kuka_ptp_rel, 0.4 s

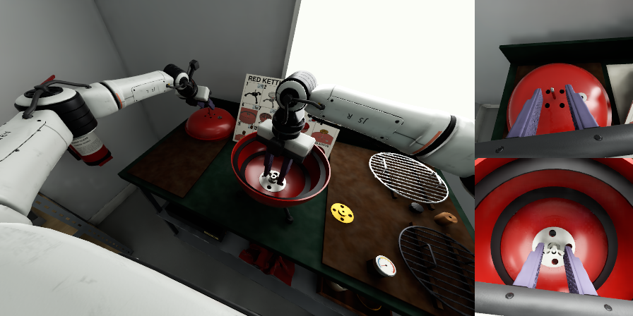R joints 90 7 -86 80 -91 94 95, 465 21 115, 0 0 -100, -38 -93 0, 36. L joints 87 43 -92 56 -105 44 22, 765 397 132, 69 3 -72, 4 -100 -1, 43. Torso joints 370. Base. Camera 146 27 500, 66 23 -72, 33 -94 0

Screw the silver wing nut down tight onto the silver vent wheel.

R: PTP_REL {A1 -0.09, A2 0.16, A3 0.17, A4 0.08, A5 -0.12, A6 0.08, A7 38.58}
R: GRIP(0.0)
L: PTP_REL {A1 0.02, A2 -0.01, A3 -0.02, A4 0.03, A5 -0.04, A6 0.02, A7 0.05}
